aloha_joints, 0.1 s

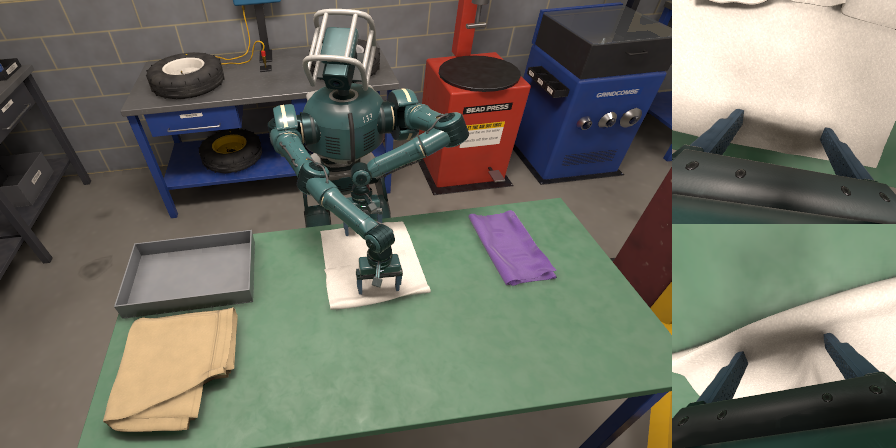R joints 93 -8 -111 23 -68 84 37, 621 -30 834, 0 1 -100, -11 -99 -1, 99. L joints 110 10 -112 112 -89 67 96, 373 -17 835, 18 -1 -98, -7 -100 0, 100. Torso joints 285. Base. Camera 1357 -256 1823, -72 11 -69, 19 98 -5
[1.916, 0.168, -1.959, 1.952, -1.554, 1.165, 1.679, 0.91, 1.616, -0.146, -1.944, 0.407, -1.192, 1.465, 0.638, 0.90, 0.285, 0.000, 0.000, 0.000]

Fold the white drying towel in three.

[1.914, 0.166, -1.960, 1.949, -1.554, 1.164, 1.675, 0.91, 1.561, -0.265, -1.945, 0.133, -1.193, 1.514, 0.511, 0.90, 0.284, 0.000, 0.000, 0.000]
